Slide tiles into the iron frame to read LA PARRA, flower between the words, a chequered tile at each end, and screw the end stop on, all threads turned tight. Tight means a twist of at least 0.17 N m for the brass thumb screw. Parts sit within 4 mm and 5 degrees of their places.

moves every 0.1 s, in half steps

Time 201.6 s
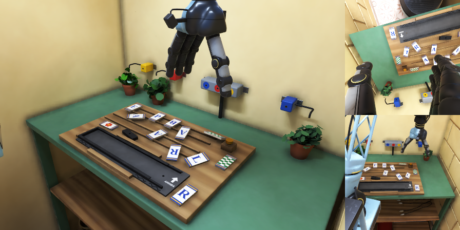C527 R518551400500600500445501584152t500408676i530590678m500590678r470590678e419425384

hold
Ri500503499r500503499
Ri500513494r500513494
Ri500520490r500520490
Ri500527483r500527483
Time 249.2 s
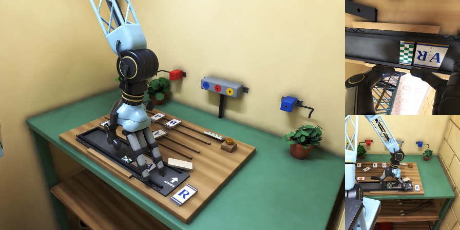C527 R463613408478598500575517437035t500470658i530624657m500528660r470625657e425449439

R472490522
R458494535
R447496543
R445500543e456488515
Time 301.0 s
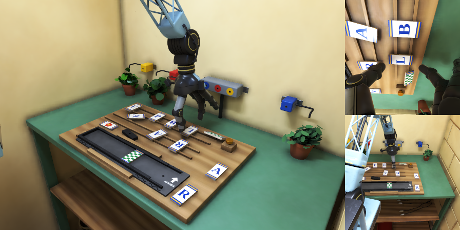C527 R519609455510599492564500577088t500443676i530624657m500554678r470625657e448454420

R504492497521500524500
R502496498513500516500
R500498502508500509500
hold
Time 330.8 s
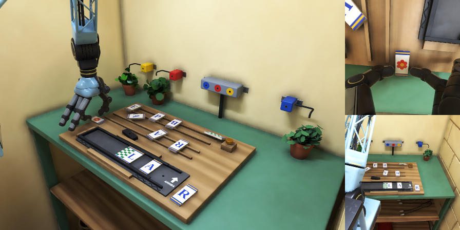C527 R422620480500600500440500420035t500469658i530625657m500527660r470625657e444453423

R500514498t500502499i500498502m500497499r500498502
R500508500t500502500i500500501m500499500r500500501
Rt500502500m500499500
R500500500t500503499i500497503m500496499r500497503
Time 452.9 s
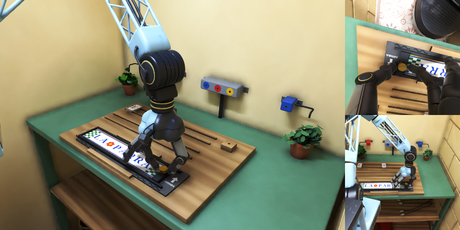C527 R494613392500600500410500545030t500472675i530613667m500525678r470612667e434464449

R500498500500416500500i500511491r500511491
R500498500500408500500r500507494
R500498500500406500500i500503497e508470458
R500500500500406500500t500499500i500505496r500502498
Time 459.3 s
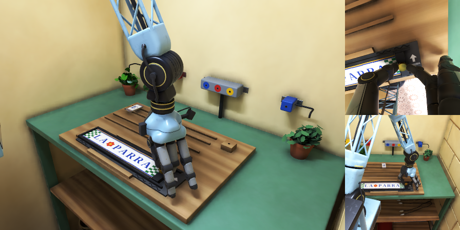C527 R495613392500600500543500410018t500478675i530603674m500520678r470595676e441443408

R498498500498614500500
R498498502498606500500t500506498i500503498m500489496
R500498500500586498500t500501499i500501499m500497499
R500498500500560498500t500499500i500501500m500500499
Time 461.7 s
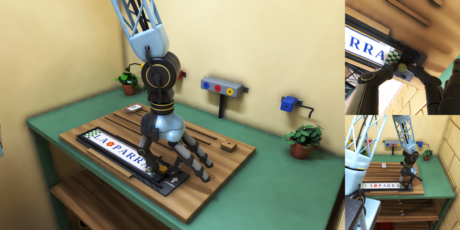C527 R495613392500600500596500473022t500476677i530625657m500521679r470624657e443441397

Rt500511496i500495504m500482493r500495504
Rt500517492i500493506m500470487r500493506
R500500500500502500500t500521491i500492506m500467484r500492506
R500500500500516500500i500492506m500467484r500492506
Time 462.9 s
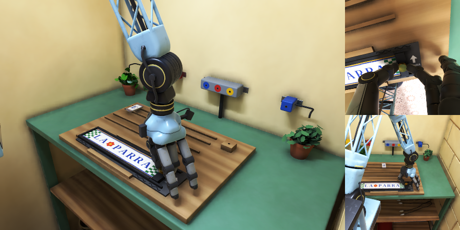C527 R495614392501600500553500415018t500478676i530598674m500519678r470598675e442443407

hold
Ri500498501r500498501
R500500500500502500500
hold
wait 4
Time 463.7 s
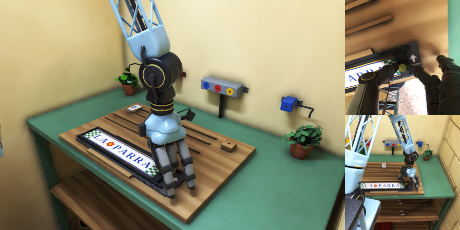C527 R495614392501600500550500414018t500478676i530595676m500519678r470595676e442443407

R500500500500498502500t500517493m500472488
R500498500500494502500t500507497m500488496
R498498500500492500500t500499500m500499500
R498498500500492500500m500501500
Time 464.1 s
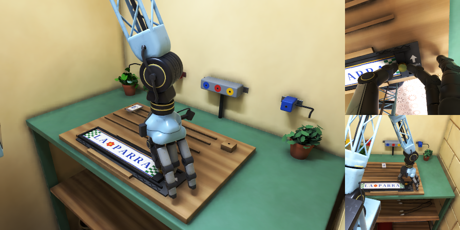C527 R495614392500600500554500416021t500477676i530595676m500521679r470595676e442443407

R498496500500492500500
R500492500500494500500t500499500m500500499
R500486500t500498500m500501499
R500478500t500493500i500507497m500505499r500507497
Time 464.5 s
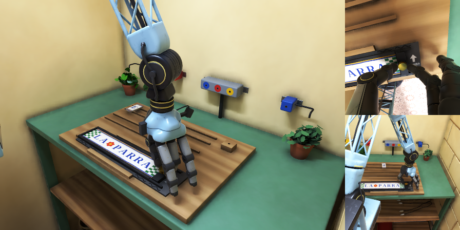C527 R495612392500600500557500418024t500475676i530595676m500523678r470595676e441442406

R500462500t500491500i500517491m500509500r500517491
R500442500t500489500i500519489m500511500r500520488
R500422500t500489500i500515490m500511500r500519487e440462506
R500414500t500489500i500512491m500510500r500514490
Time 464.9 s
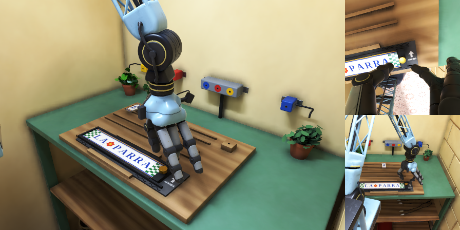C527 R494599392501600500557500418048t500463676i530616664m500535678r470618663e432436406

R500418500i500510492m500507500r500509493
R500432498
R500452500i500503497
R500470502r500501499
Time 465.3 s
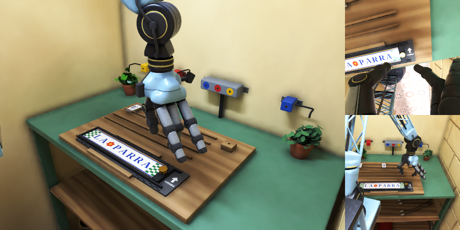C527 R494586392501600500557500418059t500458676i530623659m500540678r470624658e421430405

Ri500502498r500501499
Ri500504496
R500500500r500502498
hold
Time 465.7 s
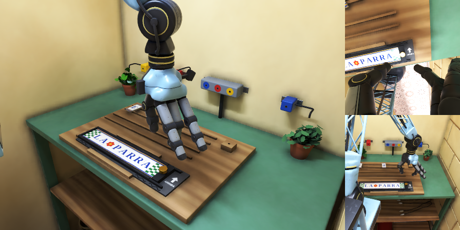C527 R494585392500600500557500418059t500457676i530622659m500540678r470623659e420429405

Ri500504496
Ri500503497
hold
hold
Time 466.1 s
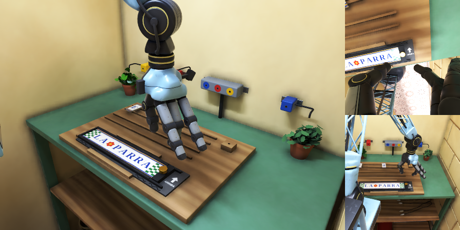C527 R494585392500600500557500418059t500457676i530621660m500540678r470623659e420429405

hold
hold
hold
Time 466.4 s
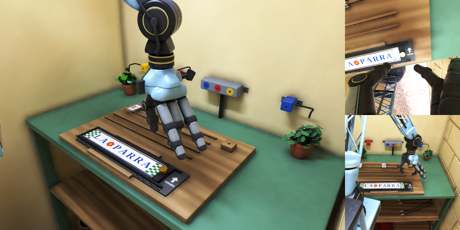C527 R494585392500600500557500418059t500457676i530621660m500540678r470623659e420429405

hold
Ri500503497
hold
hold
Ri500503497
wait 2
Ri500503497
hold
Ri500503497
Ri500503497
Ri500503497
hold
Ri500505496
Ri500506495
hold
Ri500505496
Ri500505496
Ri500505496
Ri500504496
hold
Ri500503497
Ri500503497
done
